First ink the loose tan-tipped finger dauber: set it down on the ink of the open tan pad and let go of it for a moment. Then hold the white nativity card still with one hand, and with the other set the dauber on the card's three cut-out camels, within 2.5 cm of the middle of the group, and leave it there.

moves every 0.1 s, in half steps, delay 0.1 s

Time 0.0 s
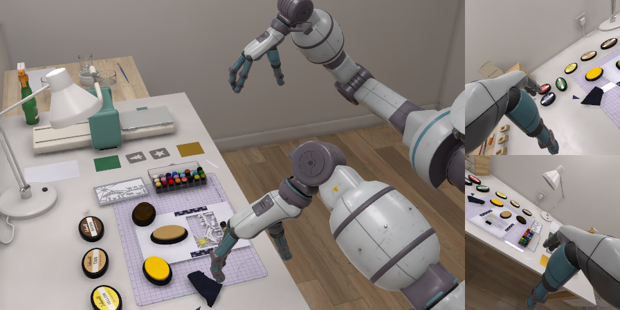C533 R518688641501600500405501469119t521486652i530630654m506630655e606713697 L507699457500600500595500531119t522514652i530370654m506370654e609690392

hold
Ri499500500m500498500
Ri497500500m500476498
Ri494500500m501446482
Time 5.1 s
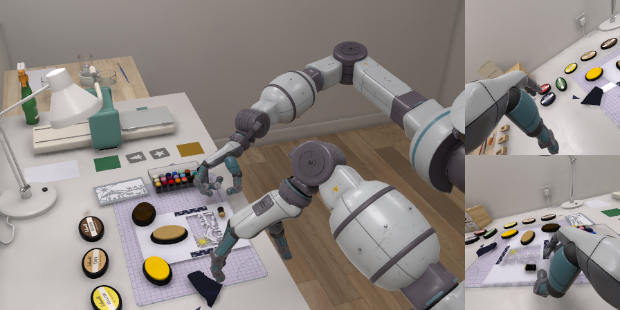C533 R489747576508571430401500489021t524529633i525587635m508554593e596691691 L507699457500600500595500531119t522514652i530370654m506370654e609691392

R504526454500494500500
R503524466
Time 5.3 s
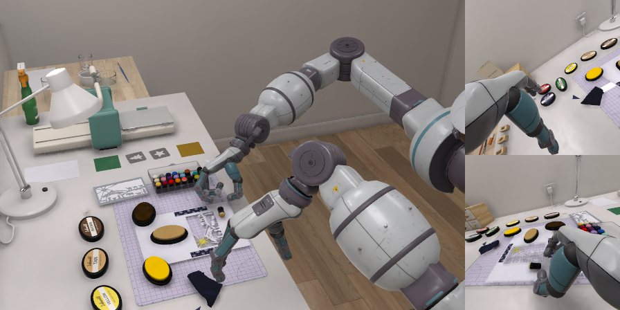C533 R490750571509571430401500487021t524529633i525587635m508554593e592686688 L507699457500600500595500531119t522514652i530370654m506370654e609690392

R504520478
R503512490
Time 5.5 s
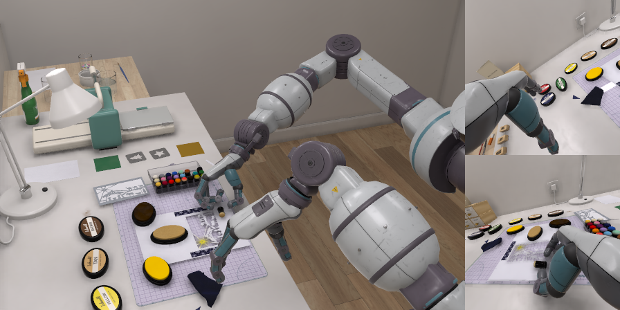C533 R490752567510571430401500485021t524529633i525587635m508554593e589683686 L507699457500600500595500531119t522514652i530370654m506370654e609690392

hold
hold
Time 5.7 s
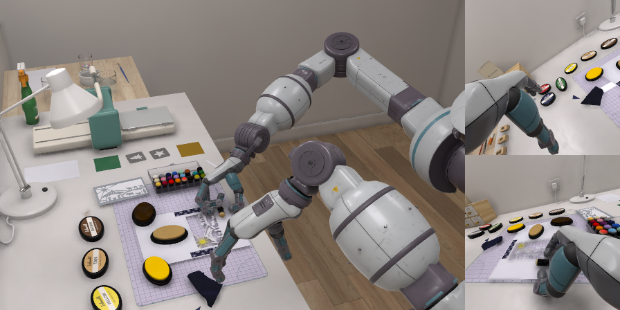C533 R490754566510571430401500485021t524529633i525587635m508554593e587681685 L507699457500600500595500531119t522514652i530370654m506370654e609690392

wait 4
R498500502
hold
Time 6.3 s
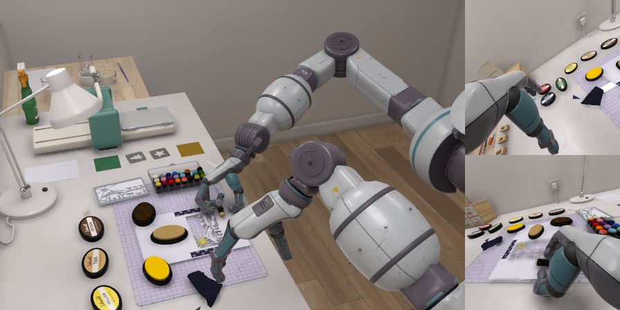C533 R490754566510571430401500486021t524529633i525587635m508554593e587681685 L507699457500600500595500531119t522514652i530370654m506370654e609691392

hold
hold
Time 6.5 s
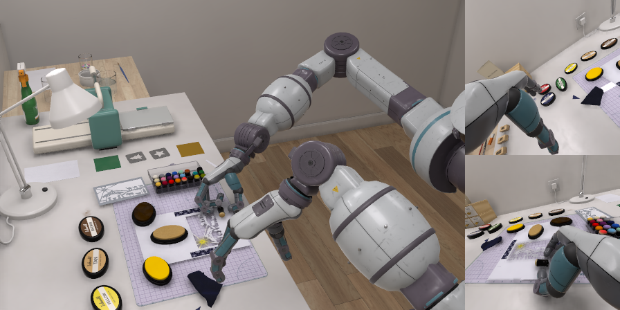C533 R490754566510571430401500486021t524529633i525587635m508554593e587682685 L507699457500600500595500531119t522514652i530370654m506370654e609691392

Rt500503500i500497500
Rt500505500i500495500
hold
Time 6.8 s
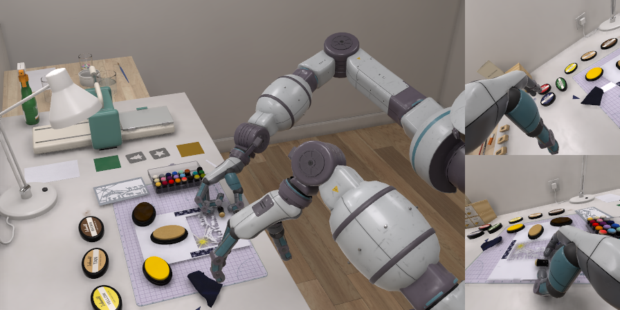C533 R490754566510571430401500486019t524531633i525586635m508554593e587682685 L507699457500600500595500531119t522514652i530370654m506370654e609691392

Ri500495500
Ri500495500
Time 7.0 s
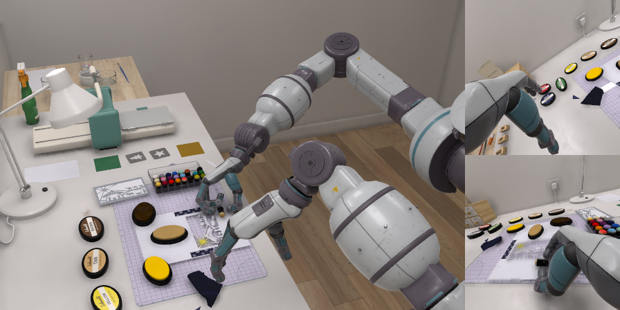C533 R490754566510571430401500486014t524534633i526583635m508554593e587682685 L507699457500600500595500531119t522514652i530370654m506370654e609691392

Rt500501500i501495500
Rt500502500i501495500
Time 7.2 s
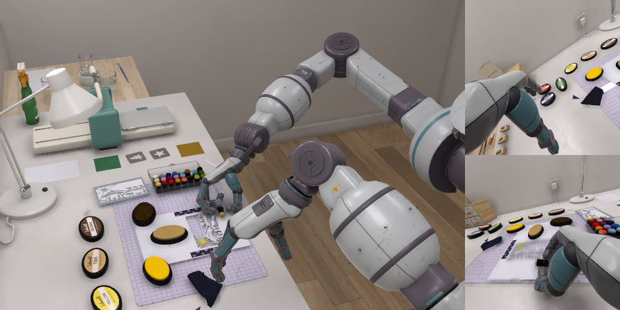C533 R490754566510571430401500486012t524535633i526580635m508554593e587682685 L507699457500600500595500531119t522514652i530370654m506370654e609691392

Rt500503500i500495500
Rt500503500i500495500
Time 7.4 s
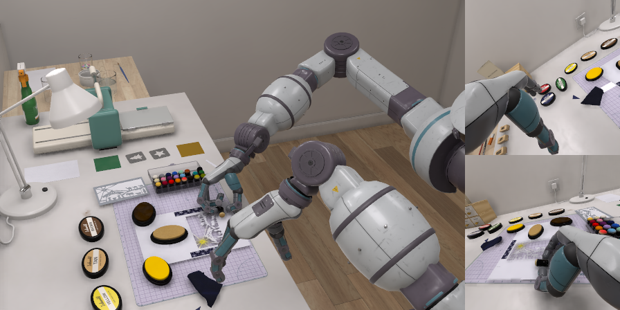C533 R490754566510571430401500486009t524536633i527577635m508554593e587682685 L507699457500600500595500531119t522514652i530370654m506370654e609691392

Rt500503500i500495500
Rt500503500i501495500
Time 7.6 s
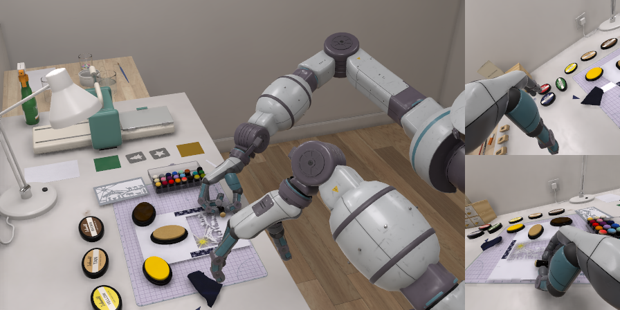C533 R490754566510571430401500486006t524537633i527574635m508554593e587682685 L507699457500600500595500531119t522514652i530370654m506370654e609691392

Rt500499500i500499500
Rt500502499i500499499m500500499
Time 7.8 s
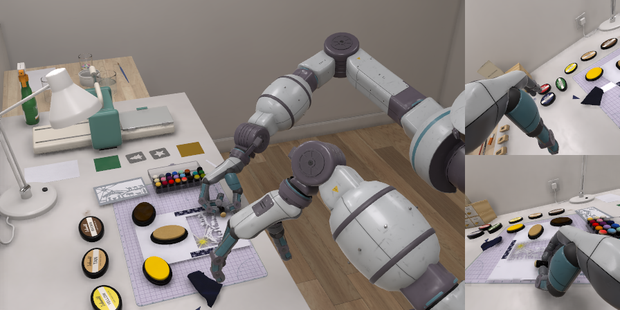C533 R490754566510571430401500486005t524538634i527572636m508554593e587682685 L507699457500600500595500531119t522514652i530370654m506370654e609691392

Rt501504498i501497498m500499496
R500498498504496504500t501505497i501496497 L502502504500504500500
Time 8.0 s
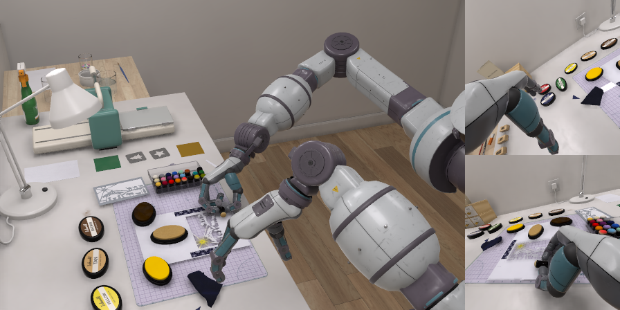C533 R490754566510571430401500486005t524538633i527572635m508554592e587682685 L507699457500600500595500531119t522514652i530370654m506370654e609691392

R500492498507492511500t501506498i501494498m500500496 L503508512498510500500
R500486498512486517500m500500496 L506514521496514500500
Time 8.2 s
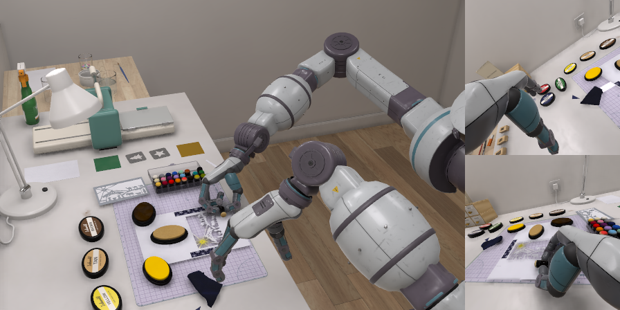C533 R490753566510572431401498484003t524539632i527572635m508554589e587682685 L508699458500600500596500529119t522514652i530370654m506370654e609691392

R502482498516482522500m500500496 L507518529494520497500
R502476496518480524500m500500496 L509522537492522497500
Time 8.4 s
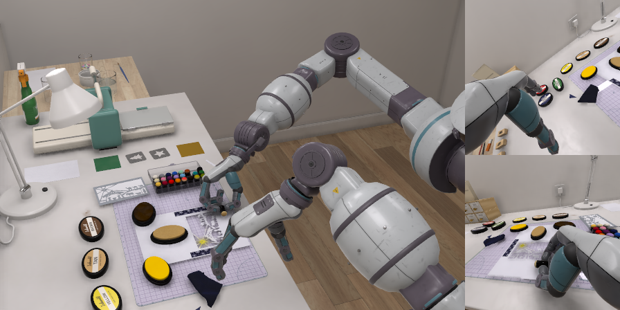C533 R490752566508576436403492478003t524539633i527571635m508554587e588682685 L508701460500600498597500524119t522514652i530370654m506370654e608691392

R502472496520480526500m500500496 L510526543492524497500
R502468496520480526500 L511532549494524497500
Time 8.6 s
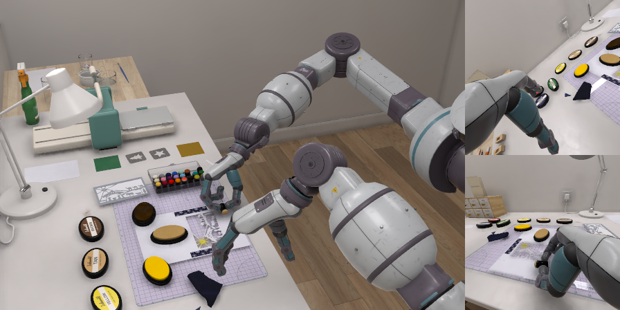C533 R490750566506581442406485470003t524539633i527571635m508554584e588682685 L509703464501600495599500515119t522514652i530370654m506370654e607692392

R502464496520480524500m500500496 L513534553494522497500e487510509
R499460494520478524500 L515536558494522497500e487510509
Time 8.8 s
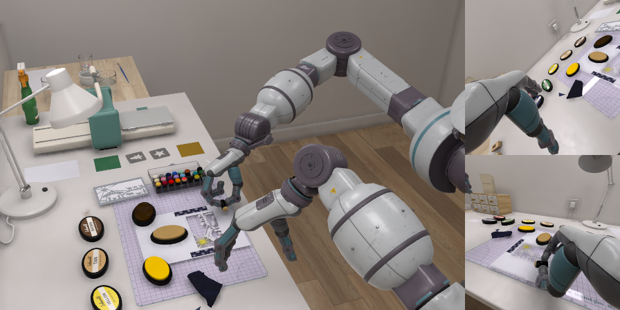C533 R490746566502585448410479462003t524539633i527571635m508554582e588681685 L511707470501600492600499507119t522514652i530370654m506370654e606694393

R493458491520478526500 L515534558494524499500e485508513
R483462484518480526500t501506498m500502498 L515536556494524497500
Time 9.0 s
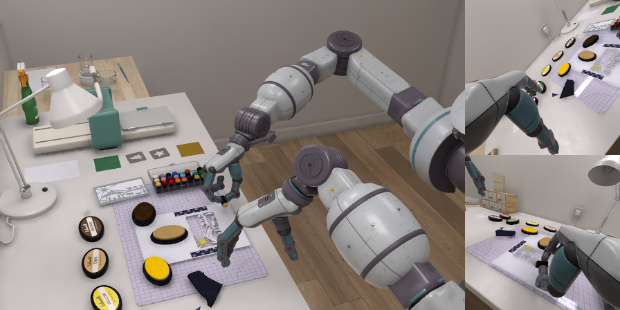C533 R490742565498589455415474453003t524539633i527571635m508554580e588680685 L512711476501599490600498498119t522514652i530370654m506370654e605695394

R472470473518480526500 L515536556494522497500
R465482469518480524500 L515538558494522497500
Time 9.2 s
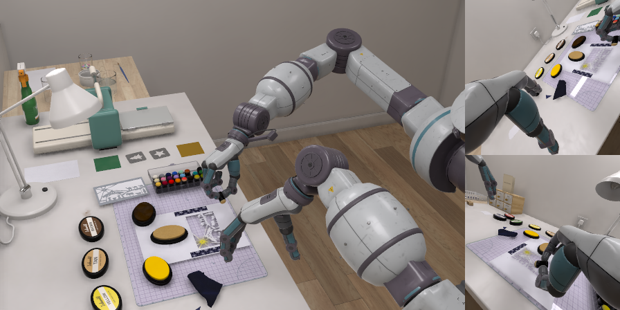C533 R487738564492591460422470445004t524539633i527571635m508555579e587677683 L514714481501599487599498490119t522514652i530370654m506370654e603696396

R459492466520480524500 L513536557494524497500
R457498468518480526500 L513536557494524497500
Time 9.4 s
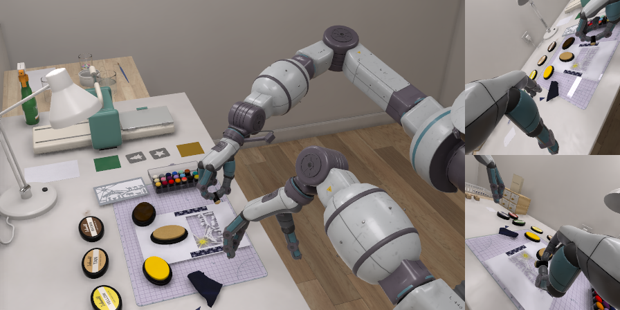C533 R483737561487593466429468438004t524539633i527571635m508556578e583674680 L515718487501599484598497481119t522514652i530370654m506370654e601697398

R459500466518478526500 L515536558496522498500e480510518
R459502468518480526500 L517536558494522497500
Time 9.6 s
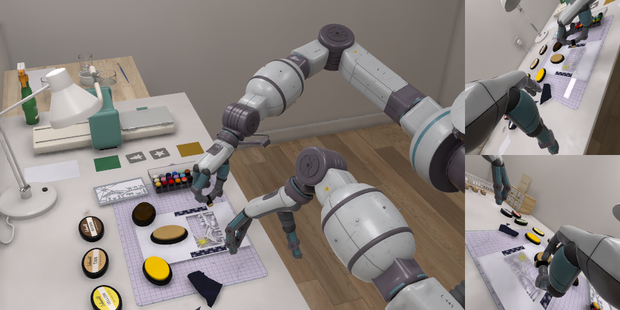C533 R478736558481594472437466430004t524539633i527571635m508556578e579671675 L517722494500598482596495473119t522514652i530370654m506370654e598699400

R459500468518480526500 L515536558494524497500
R459500468517480528500 L515536558494524499500
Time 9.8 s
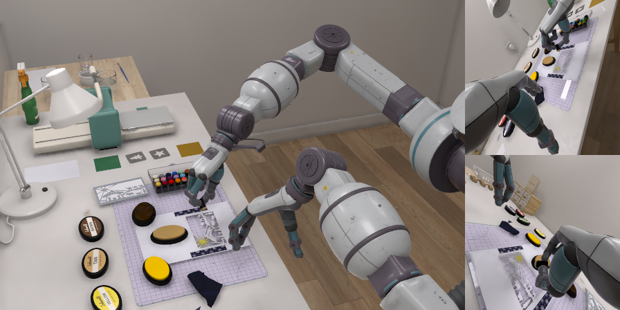C533 R473737554474594477446466423004t524539633i527571635m508556578e574670671 L519726500499598480594494465119t522514652i530370654m506370654e596700402

R459502468519480528500 L515536556494522499500
R461502468520480526500 L515534554494522497500
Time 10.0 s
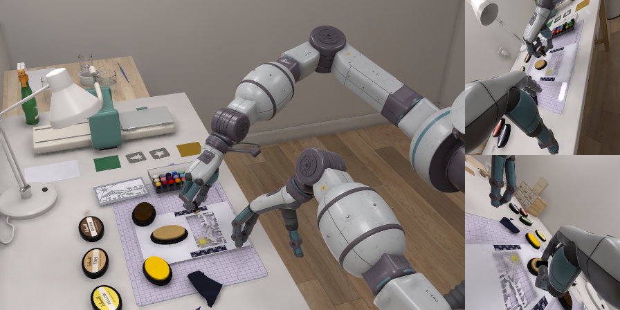C533 R469737551467592481455467417004t524539633i527571635m508556578e571670667 L520729506497597478590493457119t522514652i530370654m506370654e593701405

R463502470518480526500 L513532549494524497500
R464504475518480526500 L512528543494524497500e482504522
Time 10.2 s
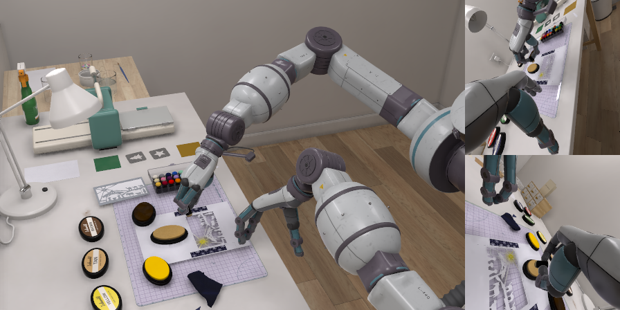C533 R464736548460590485465470411004t524539633i527571635m508556578e567669663 L522733511497597476586491450119t522514652i530370654m506370654e591703407

R470506477518480526500 L511522537494522497500
R476508480518480526500 L507516529496520498500
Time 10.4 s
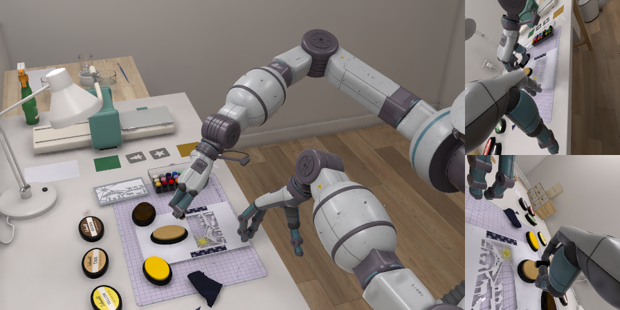C533 R460737546453587488474473407004t524539633i527571635m508556578e563670660 L523736515495596473581488443119t522514652i530370654m506370654e589704410

R480514482519480528500 L506514523496518498500
R485518487519480528500 L505510515498512500500
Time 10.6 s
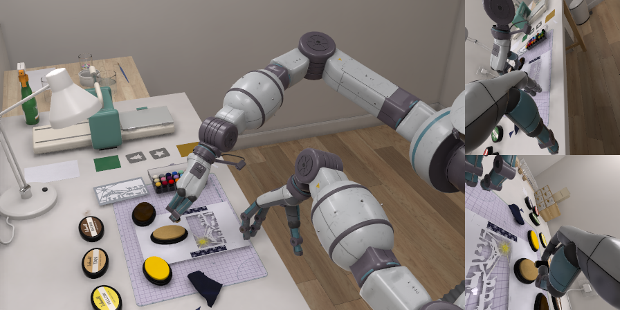C533 R457738544445583490484477404004t524539633i527571635m508556578e561671658 L523737518494596472577487438119t522514652i530370654m506370654e587704412

R493520491520478526500 L501504506500506500500
R496518496516480524500
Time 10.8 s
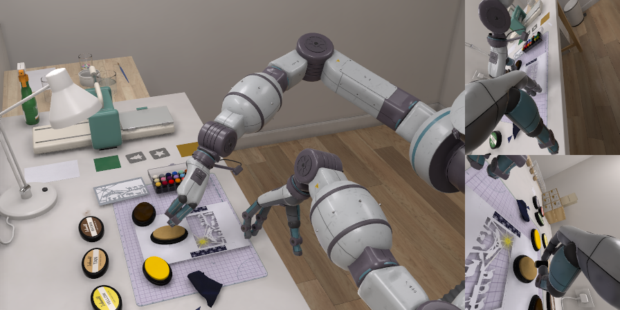C533 R456740542438578491493484402004t524539633i527571635m508556578e560672656 L524738519493596472575486435119t522514652i530370654m506370654e586705413

R500516498514484519500
R500510500509490513500
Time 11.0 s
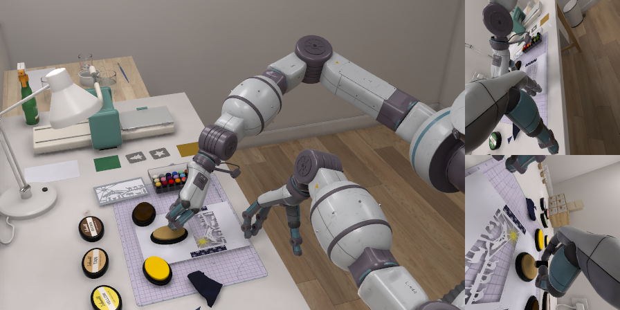C533 R455741542433573491502489401004t524539633i527571635m508556578e559673656 L524738520493596472574486435119t522514652i530370654m506370654e587705412

R502504500505496507500
hold
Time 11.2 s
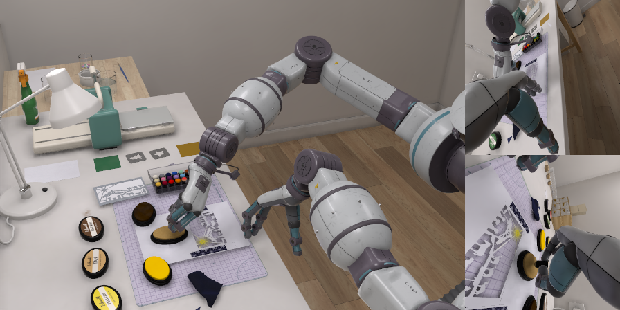C533 R455742542430571491505493400004t524539633i527571635m508556578e559674656 L524738519493596472574486435119t522514652i530370654m506370654e587705412

R500500500
hold
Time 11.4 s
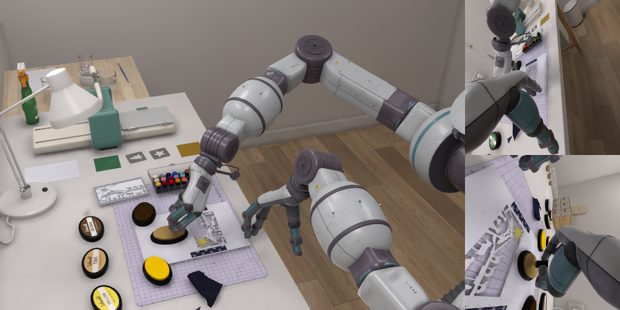C533 R455742542429570492505493400004t524539633i527571635m508556578e559673656 L524738519493596472574486435119t522514652i530370654m506370654e587705412

R498500502
R494500503
R492502503
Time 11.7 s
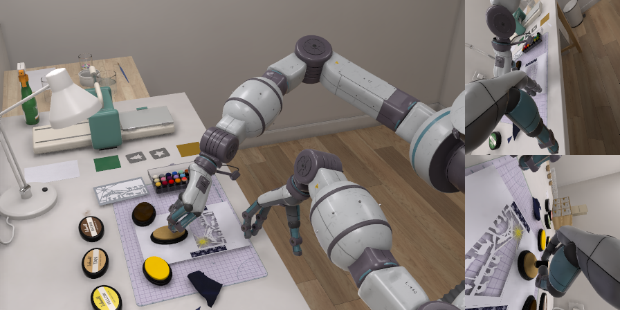C533 R455742542430570492505493400004t524539633i527571635m508556578e559673656 L524738520493596472574486435119t522514652i530370654m506370654e587705412

R489508505
R492510503
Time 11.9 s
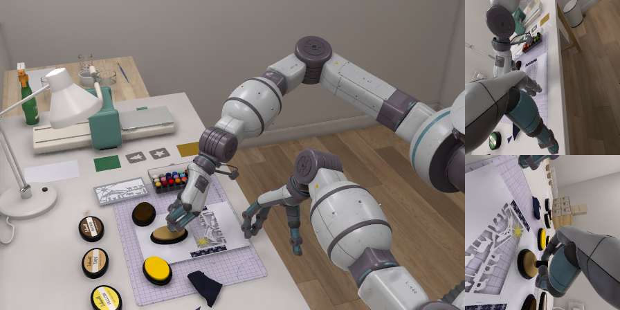C533 R454742543430570492505493400004t524539633i527571635m508556578e558674656 L524738519493596472574486435119t522514652i530370654m506370654e587705412

R496508502
R498504500
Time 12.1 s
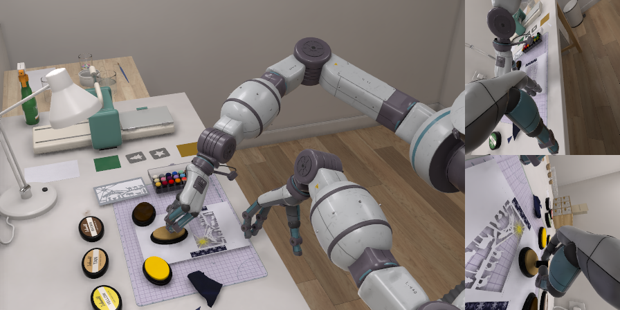C533 R453744543430571492505493400004t524539633i527571635m508556578e558675656 L524738520493596472574486435119t522514652i530370654m506370654e587705412

L502500500
hold
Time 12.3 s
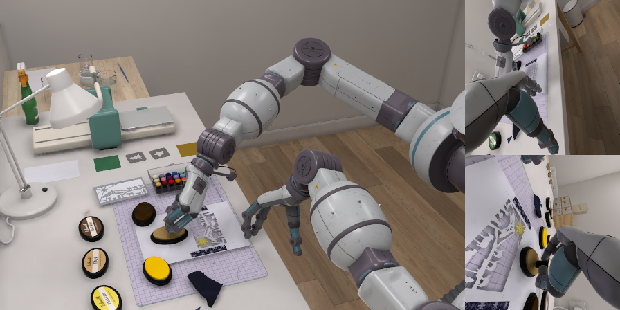C533 R453744543430571492505493400004t524539633i527571635m508556578e558676656 L524738520493596472574486435119t522514652i530370654m506370654e587705412

hold
hold
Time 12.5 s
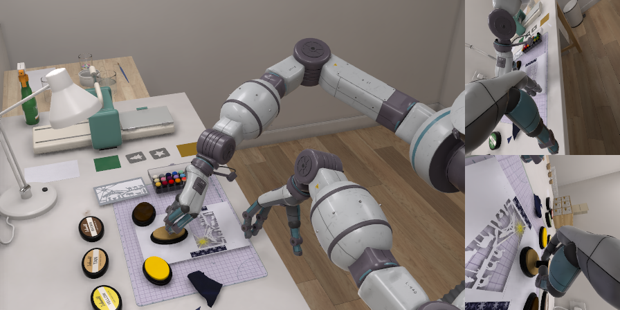C533 R453744543430571492505493400004t524539633i527571635m508556578e558676656 L524738520493596472574486435119t522514652i530370654m506370654e587705412

hold
hold
R502500498
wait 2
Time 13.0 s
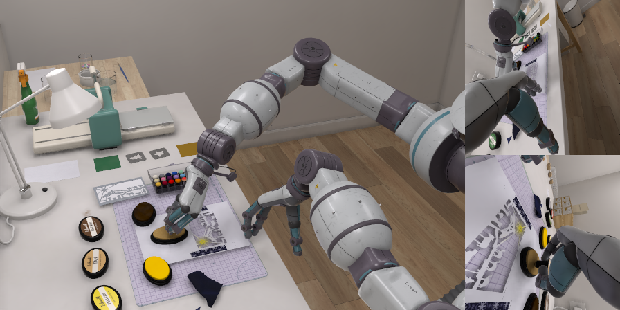C533 R453744543430570492505493400004t524539633i527571635m508556578e558675656 L524738520493596472574486435119t522514652i530370654m506370654e587705412

hold
Rt501503499i501497498
Rt500499500i500499500
Ri500501500
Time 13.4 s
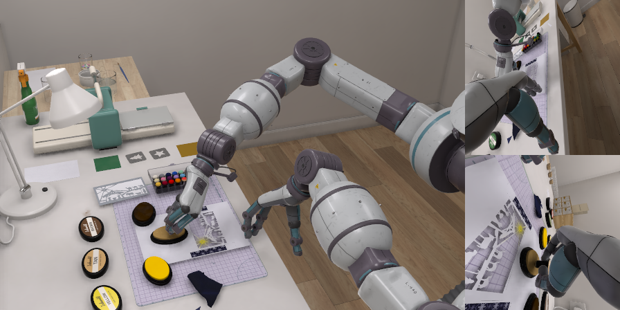C533 R453744543430571492505493400004t524539633i527571635m508556578e558675655 L524738520493596472574486435119t522514652i530370654m506370654e587705412

hold
Rt500499500i500501500
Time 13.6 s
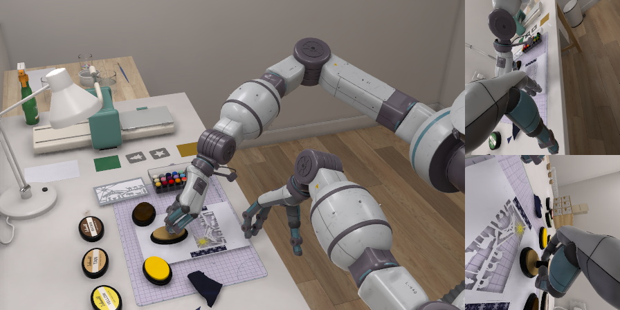C533 R453744543430571492505493400006t524537633i527572636m508556578e558675655 L524738520493596472574486435119t522514652i530370654m506370654e587705412

Ri500501500
Rt500494501i499506500m500500501
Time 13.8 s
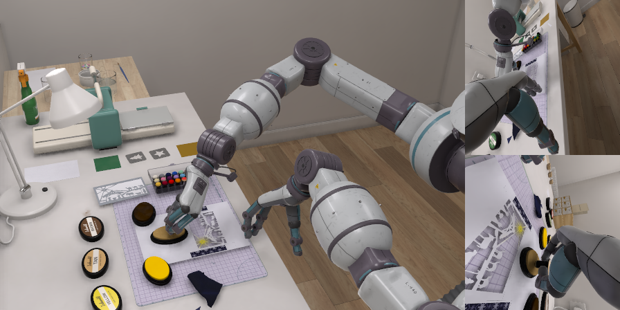C533 R453744543430571492505493400007t524537633i527573636m508556578e558675655 L524738520493596472574486435119t522514652i530370654m506370654e587705412

Rt500492500i498512499m500499506
Rt500491500i498513499m500500507
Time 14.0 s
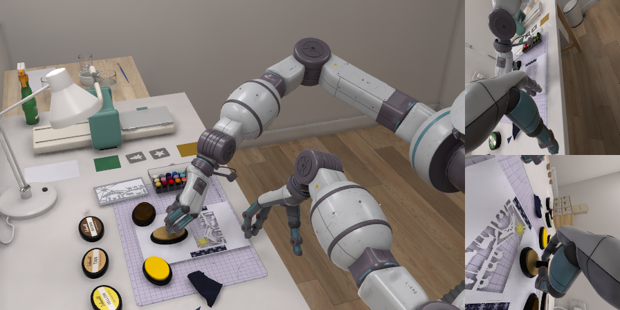C533 R453744543430571492505493400009t524535633i527574636m508556579e558675655 L524738520493596472574486435119t522514652i530370654m506370654e587705412

Rt500496500i499508500m500500507
Rm500500507
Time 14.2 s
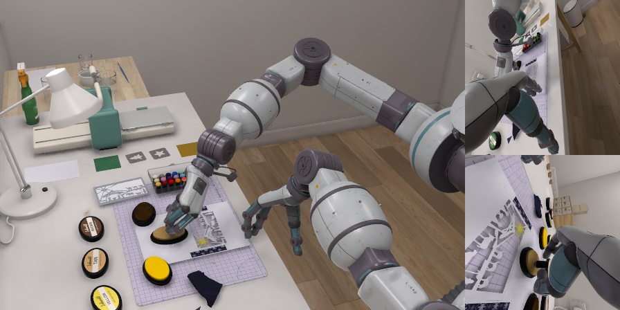C533 R453744543430571492505493400020t524529633i526583635m508555583e558675655 L524738520493596472574486435119t522514652i530370654m506370654e587705412

Rt500502500m500499506
Rm500499505
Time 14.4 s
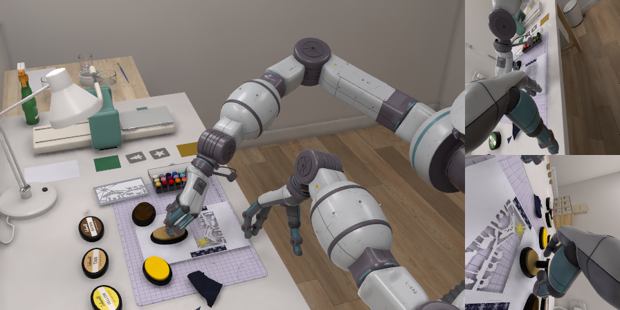C533 R453744543430571492505493400023t524528634i525586635m508555587e558675655 L524738520493596472574486435119t522514652i530370654m506370654e587705412

Rm500499503
Rm500500502
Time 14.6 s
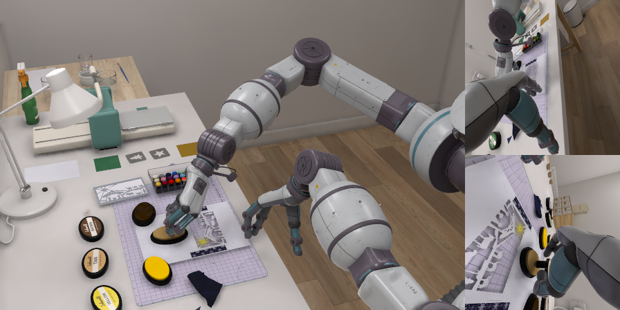C533 R453744543430571492505493400021t524529633i525587635m508554592e558675655 L524738520493596472574486435119t522514652i530370654m506370654e587705412

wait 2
Lt506497501i500497499m500499500
Lt542471502i502484493m500490499
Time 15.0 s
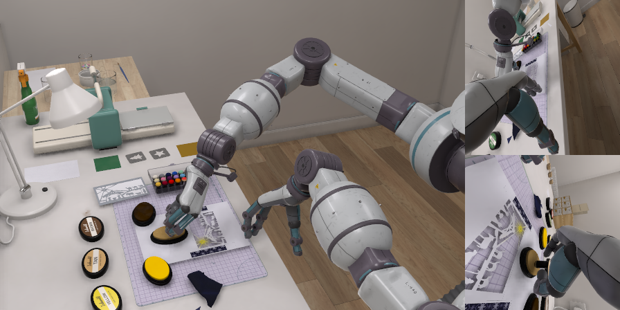C533 R453744543430571492505493400020t524530633i525587635m508555593e558675655 L524738520493596472574486435119t522514652i530370654m506370654e587705412

Lt570435487i505467481m500473494
Lt566402462i507459470m500456483
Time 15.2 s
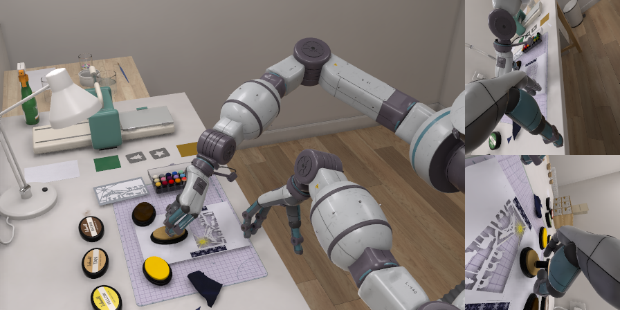C533 R453744543430571492505493400020t524530633i525587635m508555593e558675655 L524738520493596472574486435117t547500655i531361650m506364654e587705412

Lt521392443i505471477m501459480
Lt485419452i503484485m501469478
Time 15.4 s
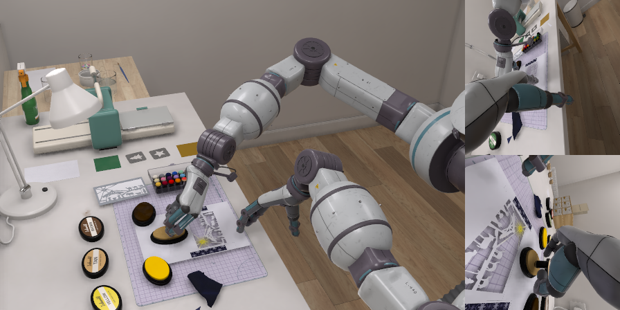C533 R453744543430571492505493400020t524530633i525587635m508555593e558675655 L524738520493596472574486435082t600436630i535336633m506334644e587705412

Lt474456474
Lt484485492i501496496m500492492
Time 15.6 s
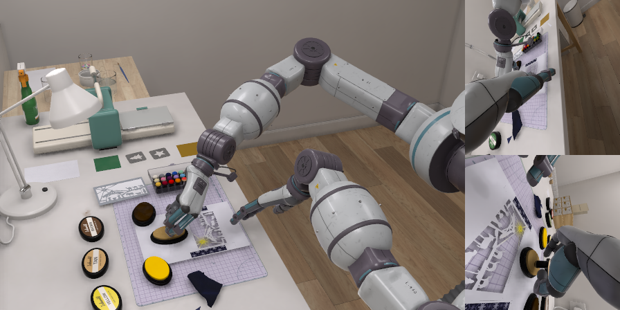C533 R453744543430571492505493400020t524530633i525587635m508555593e558675655 L524738520493596472574486435041t587382597i537327625m506315631e587705412

Lt490494498i500500499
Rt500503500i500496500 L498510502t497498499i500500499
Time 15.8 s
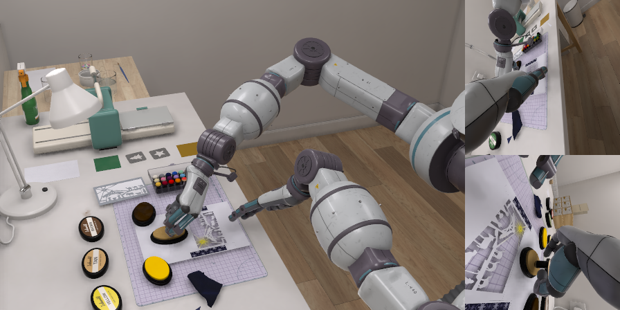C533 R453744543430571492505493400020t524530633i525587635m508555593e558675655 L524738520493596472574486435037t578375593i537325623m507311626e587705412

R498500500t500505500i500495500 L493530507i500497496
Ri501495500 L491546509t500500499
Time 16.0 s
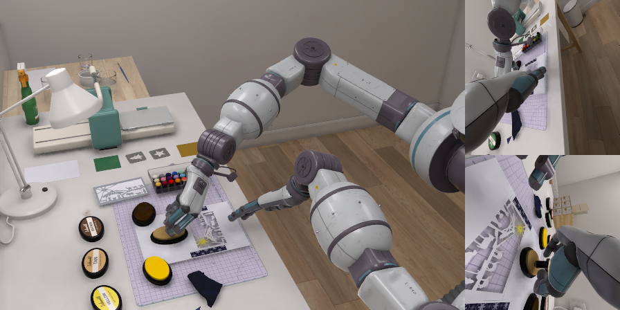C533 R453744543430570492505493400018t524531633i525585636m508555593e558675655 L524740520493596472574486435035t575373592i537327624m506310626e586705412

Ri501495500 L493552505t499499499
Rt500502500i501495500 L498546500t497499500e502520498
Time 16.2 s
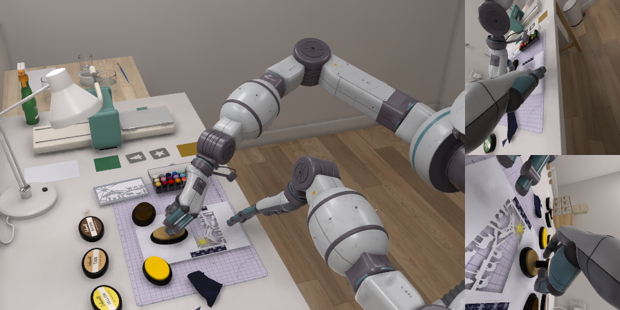C533 R453744543430571492505493400014t524534633i526582636m508555593e558675655 L523745521493596472574486435036t575373592i537323620m506310626e586708413

Ri500495500 L502540496
Rt500502500i500495500 L504530496t498499500
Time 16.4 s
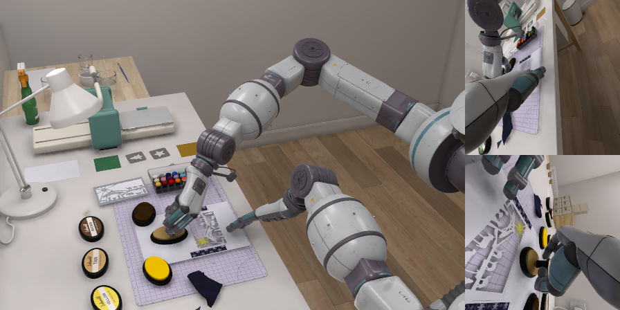C533 R453744543430571492505493400011t524535633i526578636m508555593e558675655 L523750521493596472574486435036t574373592i537323620m506310626e586711413

Rt500503500i500495500 L504528496
Rt500504500i501495500 L504520496
